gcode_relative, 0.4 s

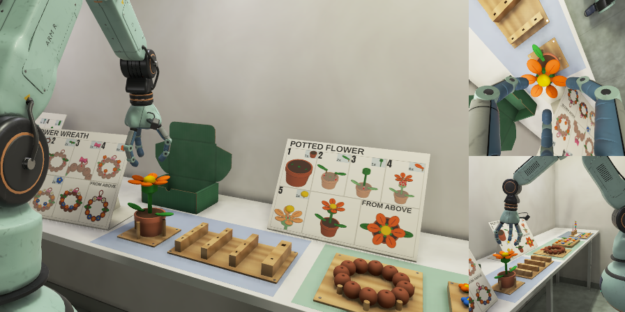R 488 151 230, 13 4 -99, -47 88 -3, 68, tips 0 -41 145, 37 21 145, -37 21 145. Base. Camera -310 -501 457, 88 42 -21, 44 -90 3

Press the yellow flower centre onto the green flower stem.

G91 G1 X-23.6 Y-7.1 Z29.9 A1.9 B-8.4 C-0.2 S69.9
M100 (thumb) 0.0 -1.6 0.7
